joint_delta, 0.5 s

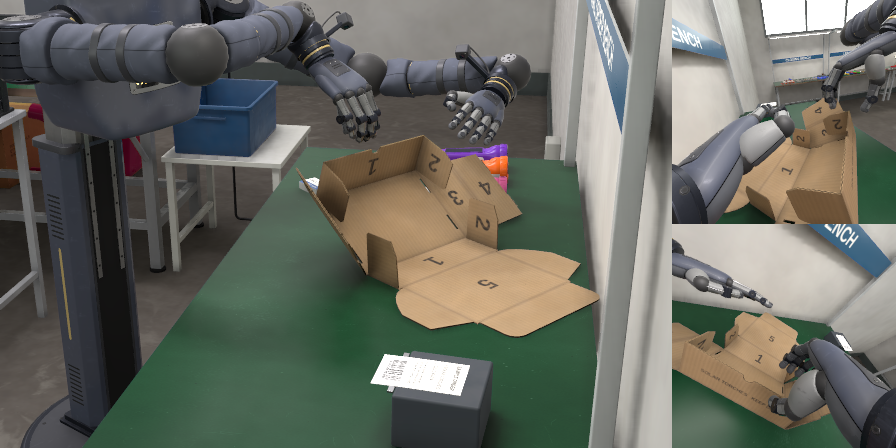R joints 93 -9 -89 96 53 -99 115, 452 178 985, 9 14 -99, 98 -17 6, 45, tips 15 17 124, 21 77 125, 4 77 125, -12 77 121, -27 79 109. L joints 52 42 -24 52 113 -100 -49, 560 311 943, -32 -57 -76, -51 78 -37, 48, tips 49 -85 64, 27 -143 97, 4 -153 102, -17 -145 97, -39 -125 83. Torso joints 649. Base. Camera 1456 -1183 1478, -57 73 -37, 79 61 -1

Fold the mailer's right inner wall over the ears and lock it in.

R507463490446505499528499t500500500i500499500m500500500r500500500l500500500 L504503493500506501500501t500500500i500500500m500500500r500500500l500499499 T499 B500500500
